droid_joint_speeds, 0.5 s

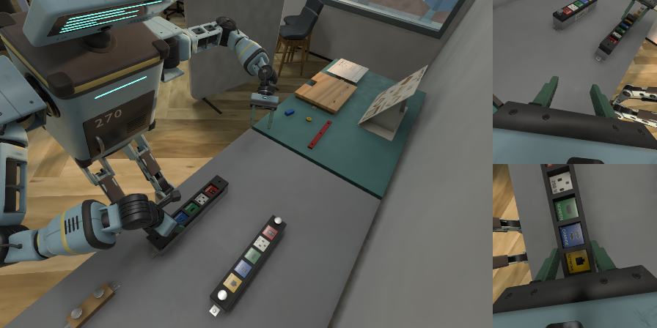R joints 69 40 -55 110 -105 81 -33, 449 -118 71, 0 45 -89, 100 0 -1, 57. L joints 107 94 -99 112 -49 46 -66, 430 384 165, 38 -66 -65, -87 -49 -1, 60. Torso joints 442. Base. Camera 811 -338 805, -34 58 -74, 80 59 10

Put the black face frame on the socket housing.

[-0.04, 0.00, -0.02, -0.03, -0.03, -0.04, -0.04, 0.57, 0.00, 0.00, 0.00, 0.00, 0.00, 0.00, 0.00, 0.45, 0.000, 0.000, 0.000, 0.000]
